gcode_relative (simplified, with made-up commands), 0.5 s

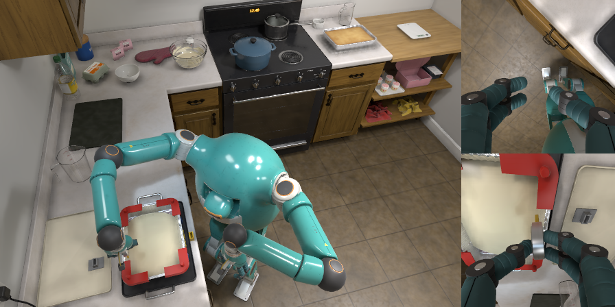R 486 -181 1090, -20 -27 -94, 79 -61 1, 9, tips 0 -13 145, 12 13 147, -12 13 146. L 339 179 1056, 3 0 -100, -11 -99 0, 27, tips 0 22 146, 12 -21 146, -12 -21 147. Base. Camera 744 404 2187, -57 -34 -75, -51 86 0

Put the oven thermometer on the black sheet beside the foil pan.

T1 G91 G1 X-49.2 Y101.3 Z-3.1 A-0.2 B-0.2 C5.1 S0.0
T2 G91 G1 X0.0 Y0.0 Z0.0 A0.0 B0.0 C0.0 S26.4
